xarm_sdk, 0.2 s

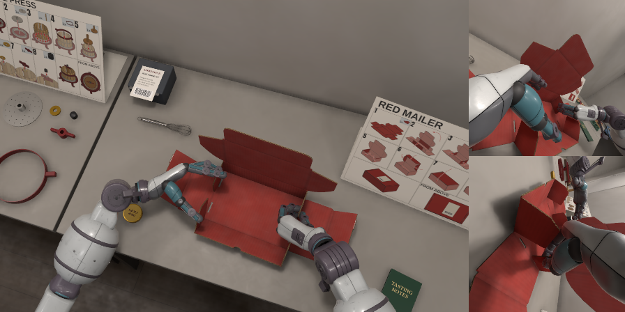R 717 -132 853, 67 1 -74, -1 100 1, 0, tips 20 51 151, 29 68 153, 6 67 153. L 665 118 931, -10 -97 -21, -99 10 -1, 119, tips 21 13 152, 30 -126 155, 6 -129 154. Base. Camera 325 -127 2194, 35 16 -92, 35 -94 -3
right.set_servo_cartesian([716.8, -132.1, 853.4, 179.6, 42.2, -179.9])
right.set_gripper_position(0)
right.move_thumb(20.4, 50.6, 151.4)
right.move_index(28.8, 67.6, 153.4)
right.move_middle(5.7, 67.4, 152.9)
left.set_servo_cartesian([665.5, 117.8, 931.2, -176.5, -77.9, -99.4])
left.set_gripper_position(850)
left.move_thumb(21.5, 12.7, 151.8)
left.move_index(30.0, -125.5, 154.9)
left.move_middle(5.6, -129.4, 154.0)
base.move(0.0, 0.0, 0.0)

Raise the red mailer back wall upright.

right.set_servo_cartesian([716.1, -132.2, 848.2, 179.7, 41.4, -179.9])
right.move_thumb(30.4, 82.5, 136.0)
right.move_index(29.0, 47.2, 143.3)
right.move_middle(6.8, 58.1, 148.8)
left.set_servo_cartesian([665.1, 119.7, 927.3, -189.8, -80.5, -83.2])
left.set_gripper_position(846)
left.move_thumb(21.4, 12.8, 152.2)
left.move_index(30.1, -129.3, 153.8)
left.move_middle(5.6, -129.4, 154.3)
base.move(-0.1, 0.0, 0.0)
